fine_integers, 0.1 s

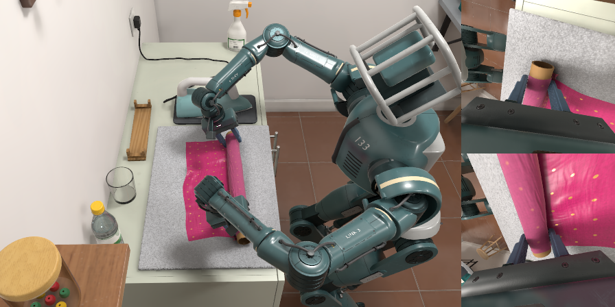R 457 -177 38, -41 -2 -91, 91 5 -41, 41. L 436 171 40, -41 -5 -91, 91 7 -42, 41. Base. Camera 488 821 1063, -2 -68 -74, -100 2 1
45673,-17730,3802,-19306,-20486,4411,4135,43636,17068,4042,-19190,-20725,4656,4136,0,0,0

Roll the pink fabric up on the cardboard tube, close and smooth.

45647,-17817,3712,-19306,-20487,4417,3335,43641,17175,4037,-19144,-20741,4616,3745,-7,-3,0
